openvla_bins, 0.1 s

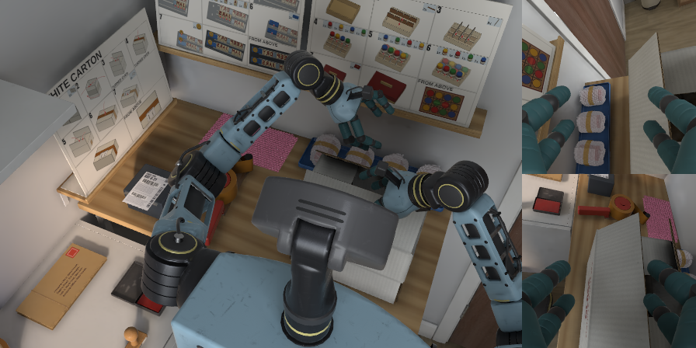R 204 49 1053, -56 13 82, 40 -82 40, 69, tips 19 -43 131, 19 43 131, -19 43 131, -19 -43 131. L 250 -101 1155, 75 48 45, -38 88 -29, 70, tips 19 43 131, 19 -43 131, -19 -43 131, -19 43 131. Base. Camera 1993, -1 -68 -74

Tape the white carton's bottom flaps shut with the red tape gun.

128 128 128 128 128 128 159 128 128 128 128 128 128 128 128 128 128 128 128 128 128 128 128 128 128 160 128 128 128 128 128 128 128 128 128 128 128 128 120 119 130
